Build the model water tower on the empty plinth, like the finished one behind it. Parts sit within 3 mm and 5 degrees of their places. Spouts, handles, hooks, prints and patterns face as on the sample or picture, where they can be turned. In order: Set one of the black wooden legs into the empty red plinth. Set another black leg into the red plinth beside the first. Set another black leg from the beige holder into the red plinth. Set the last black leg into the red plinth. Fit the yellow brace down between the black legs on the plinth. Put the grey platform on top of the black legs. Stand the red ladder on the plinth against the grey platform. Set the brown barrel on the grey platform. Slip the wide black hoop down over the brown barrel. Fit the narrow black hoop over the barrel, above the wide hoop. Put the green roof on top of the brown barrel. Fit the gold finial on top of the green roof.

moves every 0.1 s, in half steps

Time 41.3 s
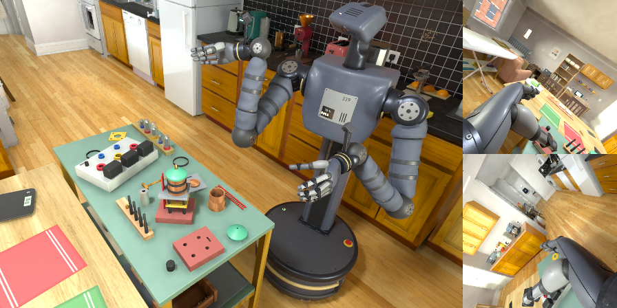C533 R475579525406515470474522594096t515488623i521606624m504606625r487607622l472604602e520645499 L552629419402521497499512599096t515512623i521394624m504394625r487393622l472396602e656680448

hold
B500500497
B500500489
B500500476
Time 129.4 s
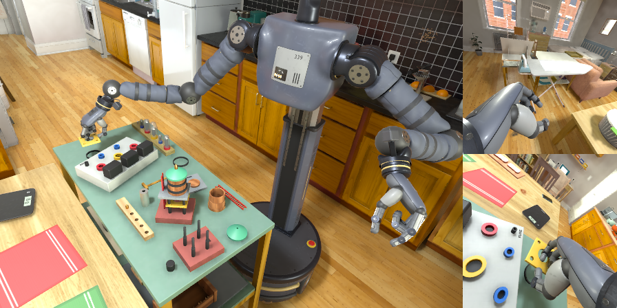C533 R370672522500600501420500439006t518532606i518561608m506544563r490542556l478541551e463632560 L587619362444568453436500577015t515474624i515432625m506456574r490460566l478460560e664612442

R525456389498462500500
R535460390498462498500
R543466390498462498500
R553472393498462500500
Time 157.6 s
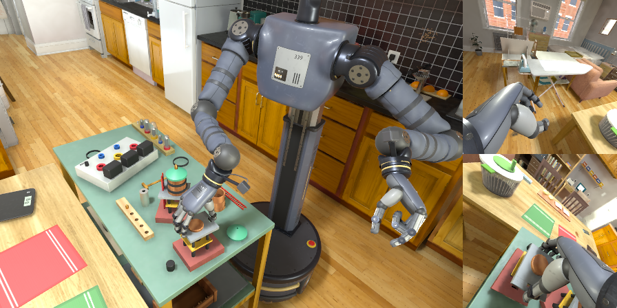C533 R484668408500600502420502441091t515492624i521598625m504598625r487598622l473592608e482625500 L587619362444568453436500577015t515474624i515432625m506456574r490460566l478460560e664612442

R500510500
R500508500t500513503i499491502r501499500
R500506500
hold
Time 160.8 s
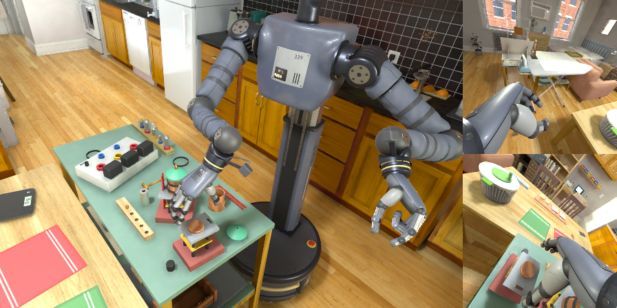C533 R484653408500600502419502441096t515485622i521609623m504609624r488609620l471607600e480621498 L587619362444568453436500577015t515474624i515432625m506456574r490460566l478460560e664612442

hold
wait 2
R500500500m500499500
Ri498499500m500485500r500493501
Rt500501501i496498501m500453488r500461497l502479507
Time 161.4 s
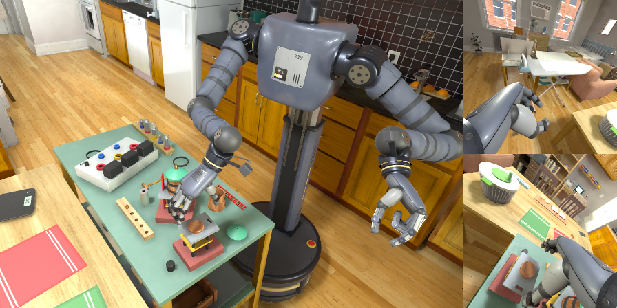C533 R484653408500600502419502441096t515485622i520608623m504599624r488604621l472606601e480620497 L587619362444568453436500577015t515474624i515432625m506456574r490460566l478460560e664612442

Rt500502501i495498501m501441465r501435472l506446499
Rm502457456r502445452l507435472
Rt500502501m502481465r502473452l505458454
Ri499500500m501495484r500495473l502486462
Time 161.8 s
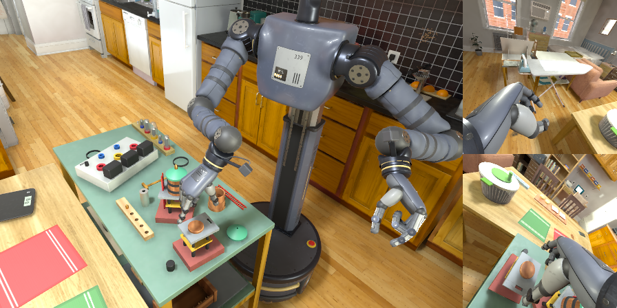C533 R484653408500600502419502441072t515487623i516605624m506544577r490540569l479538565e480620497 L587619362444568453436500577015t515474624i515432625m506456574r490460566l478460560e664612442

Rm500498494r501499491l501499485
Rr500500498l501500498
R500496502t500508501i500491501r500500499l500501498
R500486506500500502500t500512501i500489501
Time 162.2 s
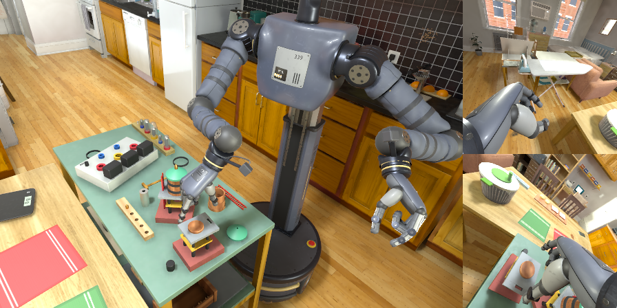C533 R484653408500600502419502441064t515492624i515599625m506543575r490540567l479539561e480620497 L587619362444568453436500577015t515474624i515432625m506456574r490460566l478460560e664612442

R499470516498500506500t500512501i500488501r500500499
R500452528496500508500t500510497i500487490
R503452544493500510500t500511491i500487486
R507462556493498512500t500514483i501489484
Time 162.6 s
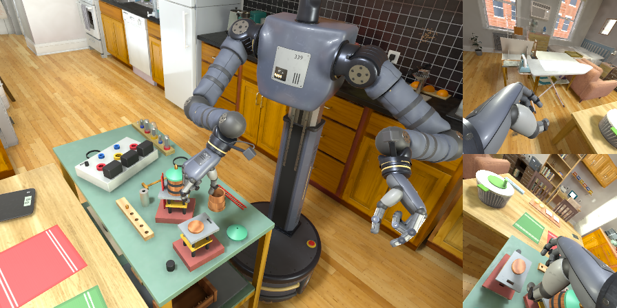C533 R484644415494600498420494441039t516509619i515581614m506543575r490540566l479539560e476621500 L587619362444568453436500577015t515474624i515432625m506456574r490460566l478460560e664612442

R512486573493498512500i501490491e471520548
R517508587493496510500t500511491i501489496e472528564
R522528598496496506500t501510497e477538577
R526542602500494502500t501507499i500498500e483540583
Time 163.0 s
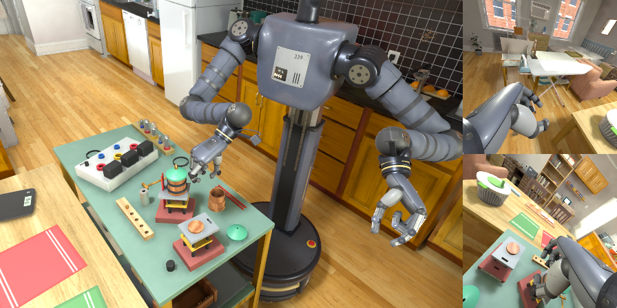C533 R488647436488599493422486438018t517523607i517570608m506543575r490540566l479539560e470629518 L587619362444568453436500577015t515474624i515432625m506456574r490460566l478460560e664612442

R528550604502494498500t500502499i501495499m500500499r500500499l500500499e487536587
R528554604502496496500t500498500i500499500r500500499e491532590
R526556602504498494500t501500500i500499500r500501500e495528590
R526558600504498492500t500503499i500497499r500501500e497522590
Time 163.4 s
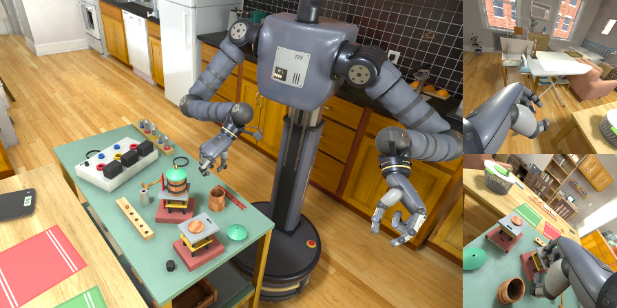C533 R493657455491599495424490436018t517523607i517568608m506543574r490540566l478539559e468634533 L587619362444568453436500577015t515474624i515432625m506456574r490460566l478460560e664612442

R526560596504498492500t501509497i502491496m500500497r500500498l501500498e498516592
R524568594506498492500t500502500i500499500m500500501r500499500l501500500e500510592
R523576586507500490500i499504502e503504588
R520582575505500490500e503502580
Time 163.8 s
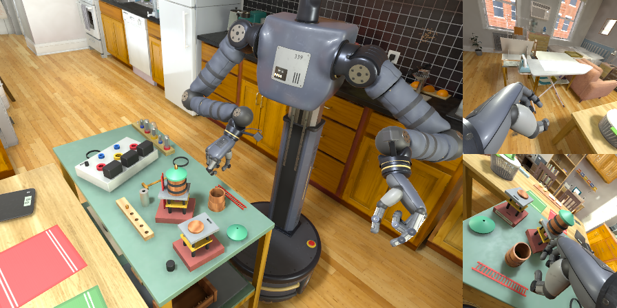C533 R498672475497600498424497436013t517526606i517567608m506543574r490540566l479539559e468636552 L587619362444568453436500577015t515474624i515432625m506456574r490460566l478460560e664612442

R516582559504500494500l500500501e506500564
R510576539502500496500e507500543
R505560518
R502542506
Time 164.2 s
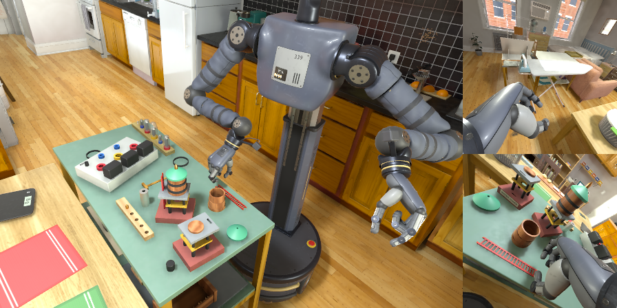C533 R500687482500600499424499435015t517526606i517569608m506543575r490540566l479539560e469636562 L587619362444568453436500577015t515474624i515432625m506456574r490460566l478460560e664612442

R502522500
R500508500
R500502500
hold
hold
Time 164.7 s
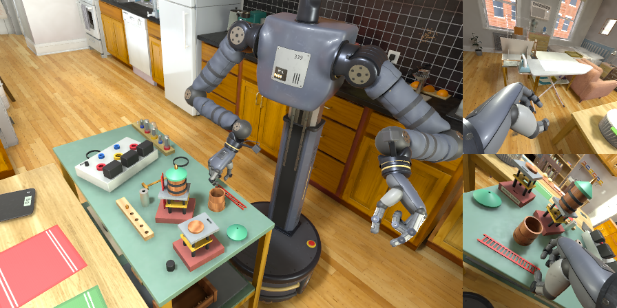C533 R500689482500600499424499435015t517526606i517569608m506543575r490540566l479539560e470637563 L587619362444568453436500577015t515474624i515432625m506456574r490460566l478460560e664612442

hold
R500508500502500498500
R498520500
R498534500
R500540500500498500500
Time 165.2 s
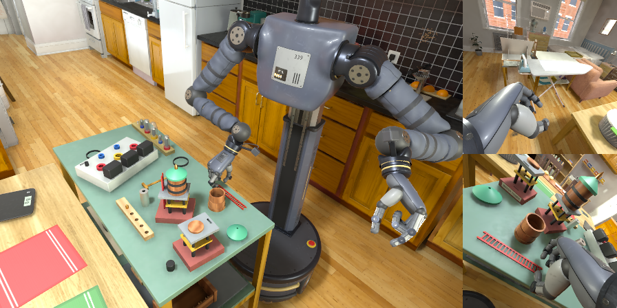C533 R500694482501600500424501435015t517526606i517569608m506543575r490540566l479539560e471638563 L587619362444568453436500577015t515474624i515432625m506456574r490460566l478460560e664612442

R500534502
R500524502
R500512500
R500504500
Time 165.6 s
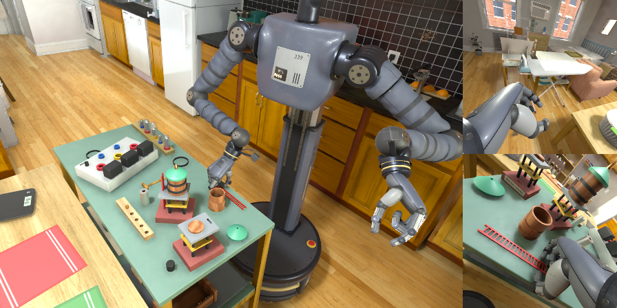C533 R500698482500600500424501435015t517526606i517568608m506543575r490540566l479539560e471638564 L587619362444568453436500577015t515474624i515432625m506456574r490460566l478460560e664612442

hold
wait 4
Rt501505500i501495500
hold
hold
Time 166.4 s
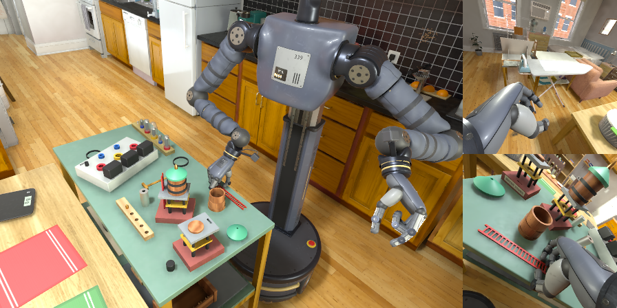C533 R500698482501600500424500435009t518530606i518564607m506543575r490540566l479539560e471638564 L587619362444568453436500577015t515474624i515432625m506456574r490460566l478460560e664612442

Rt500502500i500496501
Ri500496501
Rt500502500i500496501
Rt500499500i500499500
Rt500501498i500498498m500500498r500501499l500500499
R500504502t500502498i500497498m500500497r500500498l500500497
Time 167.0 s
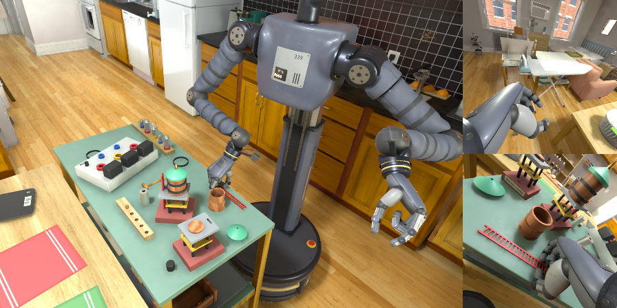C533 R500698482501600500424501435007t518531606i518562607m506543573r490540565l479539559e471638564 L587619362444568453436500577015t515474624i515432625m506456574r490460566l478460560e664612442

Rt500504499i500496499m500500497r500500497
Rt500504499m500500497r500500497l501500497
Ri501495498m500500497r500500497
Rt500505498i501494498m500500497r500500497l501501498
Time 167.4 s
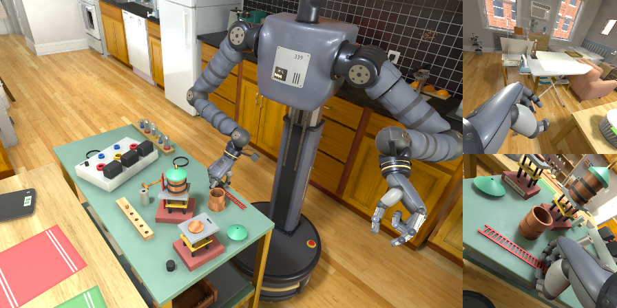C533 R500698482501600500424501435006t518531606i518562608m506543569r490540562l479539556e471638564 L587619362444568453436500577015t515474624i515432625m506456574r490460566l478460560e664612442

Rt500506497i501493497m500500497r500500497l500501498
hold
R500498500m500500497r500501497l500500498
R500488500502500500500e494496494
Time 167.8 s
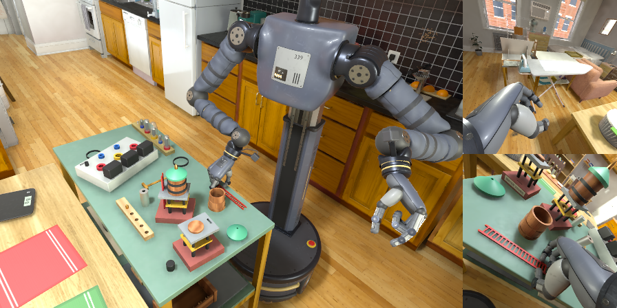C533 R500698482501600501424501435006t518531606i518562608m506543566r490540558l479540553e471638564 L587619362444568453436500577015t515474624i515432625m506456574r490460566l478460560e664612442

R500470500506500504500m500500497l500501498e493498486
R500452500510500509500e495502476
R500438496517500513500m500501498r500501499e502508462
R500428496523500519500e509510442
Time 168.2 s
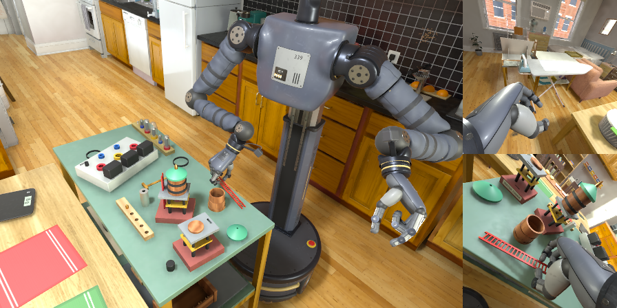C533 R500687482493599510424501435006t518531606i518562608m506544563r490541557l478541552e471638559 L587619362444568453436500577015t515474624i515432625m506456574r490460566l478460560e664612442

R502428496527500522500e512510433
R504436494523498519500m500501499r499501499l500501499e553532459
R502450494519500515500e596552500
R502470502513502511500e601548518
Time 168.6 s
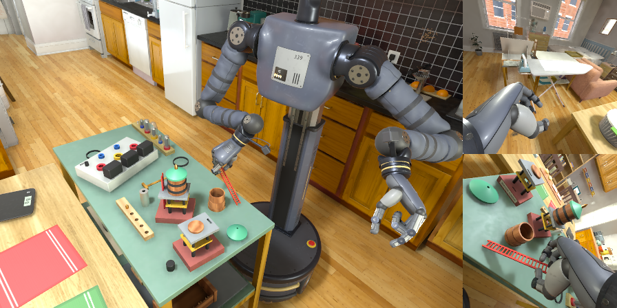C533 R500675482481595524424501435007t518531606i518562608m506545562r490542556l478542551e481645551 L587619362444568453436500577015t515474624i515432625m506456574r490460566l478460560e664612442

R500486506508500506500e571528518
R498496504504500504500e539514512
Re522506507
R498500498e516504505
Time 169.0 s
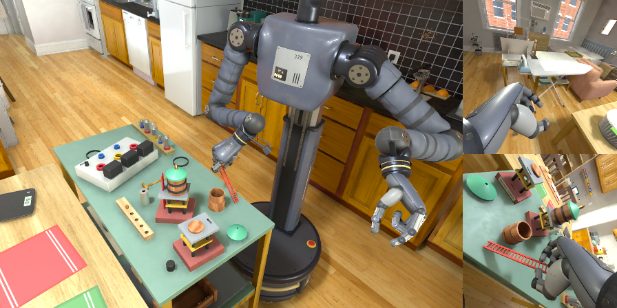C533 R499673482479594527424501435007t518531606i518562608m506545562r490542556l478542551e492649554 L586619362444568453436500577015t515474624i515432625m506456574r490460566l478460560e664612442

Re516504507
Re518506507
hold
hold
